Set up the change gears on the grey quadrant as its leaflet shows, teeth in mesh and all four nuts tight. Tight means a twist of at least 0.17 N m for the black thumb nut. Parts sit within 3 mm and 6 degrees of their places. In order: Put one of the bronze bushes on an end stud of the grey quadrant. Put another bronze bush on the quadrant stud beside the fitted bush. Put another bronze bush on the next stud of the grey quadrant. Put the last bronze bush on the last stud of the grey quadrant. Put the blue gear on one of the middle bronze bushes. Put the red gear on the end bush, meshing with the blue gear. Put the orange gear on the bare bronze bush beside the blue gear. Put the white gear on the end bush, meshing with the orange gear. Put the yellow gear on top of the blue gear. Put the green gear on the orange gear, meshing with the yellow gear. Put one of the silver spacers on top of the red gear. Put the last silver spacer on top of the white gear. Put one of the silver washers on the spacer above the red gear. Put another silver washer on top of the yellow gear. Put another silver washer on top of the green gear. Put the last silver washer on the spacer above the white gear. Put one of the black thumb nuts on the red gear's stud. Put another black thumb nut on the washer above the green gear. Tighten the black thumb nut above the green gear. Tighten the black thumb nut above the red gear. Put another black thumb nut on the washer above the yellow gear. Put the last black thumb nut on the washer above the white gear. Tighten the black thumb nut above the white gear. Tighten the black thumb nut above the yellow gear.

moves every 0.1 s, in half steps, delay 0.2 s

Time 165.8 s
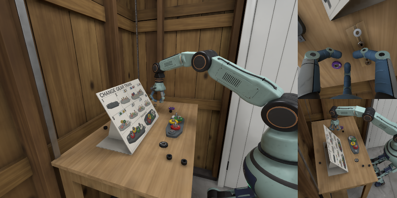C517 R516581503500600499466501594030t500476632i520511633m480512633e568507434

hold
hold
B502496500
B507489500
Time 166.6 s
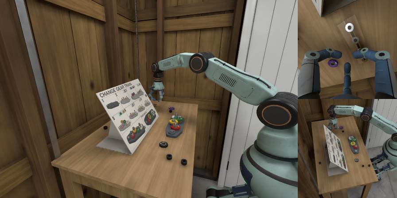C517 R514581511500600500467500595030t500476632i520511633m480512633e566507443

B518469500
B516472499
B513478499
B510484500
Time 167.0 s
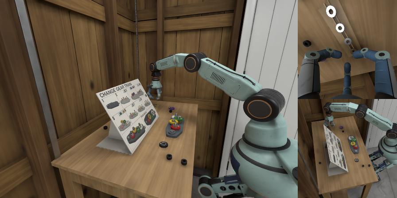C517 R511581527500600499467500595030t500476632i520511633m480512633e563507458

hold
hold
hold
hold
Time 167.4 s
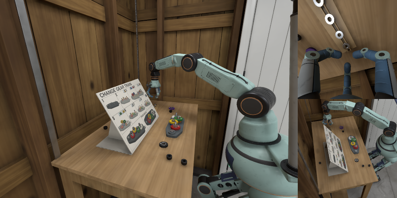C517 R510581531500600499467501595030t500476632i520511633m480512633e562507463

hold
hold
hold
R498508501500502500500
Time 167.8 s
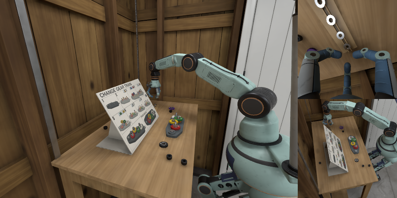C517 R510581531500600500467500595030t500476632i520511633m480512633e562507462

R497516502502504499500
R498514501
hold
R500500500
hold
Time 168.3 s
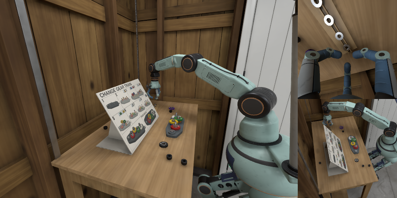C517 R510583531500600500469500595030t500476632i520511633m480512633e562508462

hold
R502520499
R503540501
R503554501
R501556502
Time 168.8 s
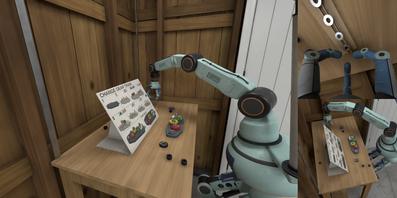C517 R510586531500600500469500595030t500476632i520511633m480512633e561509463

R500544500
R500528500
R500512500
hold
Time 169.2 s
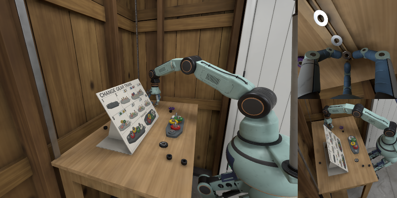C517 R510596531500600500469500595030t500476632i520511633m480512633e561512464

hold
Rt500505500i496498500m504497500
hold
Rt500505500i495497500
Rt500504501i496498500m504498501
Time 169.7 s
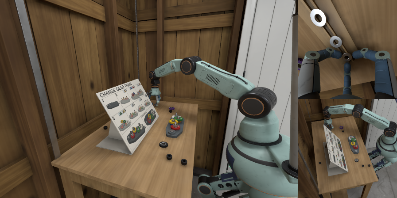C517 R510597531500600500469500595029t500477632i519511633m481511632e560512464

Rt500499500i499499499m501500500
Rt500501498i495497496m504497497
hold
Rt500504498i495497497m505497497
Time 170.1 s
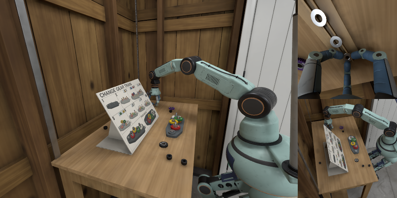C517 R510597531500600500469500595021t500482633i516509633m484509633e560512464

Ri495497498
Rm506497498
Rt500505498i494496497m507496497
R500498500i493496496m507496496
R500490500t500506497i492495496m508495495
R502476499500502500500t500507496i491495495
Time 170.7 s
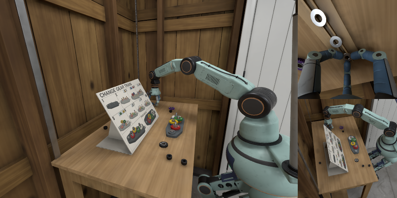C517 R510597531500600500469500595020t500481632i515509632m485509632e561512464

R503458498500504500500m509495494
R512452485500504500500i490494493m510494493
R525456465500506500500t500508495i489494493m511494493
R531468442500506500500
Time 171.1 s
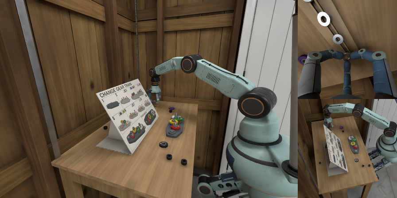C517 R511589530500600500471500596020t500481632i515509633m485509632e562507462

R529480424500504500500i490494493m510494493
R525488414497504499500
R521492412497506499500
R519494411499506498500t500507496
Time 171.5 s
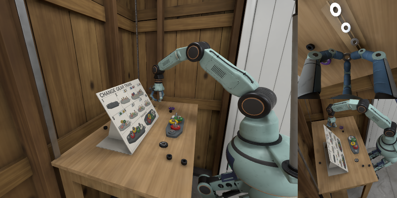C517 R517584517500600501474499597020t500481632i515509633m485509632e566493453

R519492411499506498500
R517492413499506498500
R517492413500506500500
R517492413498504501500
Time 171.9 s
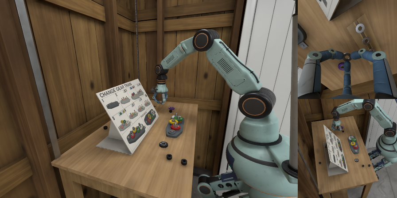C517 R521583496500600501479499598020t500481632i515509633m485508632e571478438

R517492413497504499500i491494494m509494494
R517492413499506498500
R515492414499506498500
R516492411497506499500
